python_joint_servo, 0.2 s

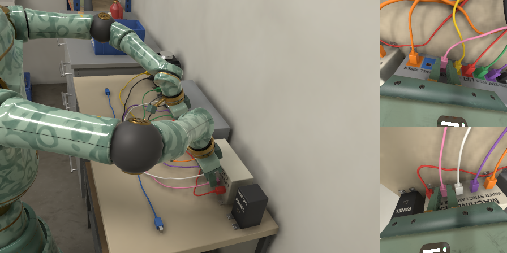R joints 103 37 -114 89 -123 66 -139, 604 -225 51, 36 0 -93, 0 100 0, 16. L joints 97 9 -105 71 -127 80 -135, 606 33 55, 32 0 -95, -1 100 0, 16. Torso joints 308. Base. Camera 211 -870 705, 36 76 -54, 93 -35 12
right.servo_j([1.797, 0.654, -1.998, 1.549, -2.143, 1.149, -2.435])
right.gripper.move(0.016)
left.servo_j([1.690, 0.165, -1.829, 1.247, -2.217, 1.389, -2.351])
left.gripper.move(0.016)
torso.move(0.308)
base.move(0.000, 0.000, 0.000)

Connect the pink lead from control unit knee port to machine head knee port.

right.servo_j([1.772, 0.618, -1.982, 1.452, -2.113, 1.115, -2.488])
right.gripper.move(0.000)
left.servo_j([1.676, 0.134, -1.822, 1.148, -2.204, 1.360, -2.403])
left.gripper.move(0.000)
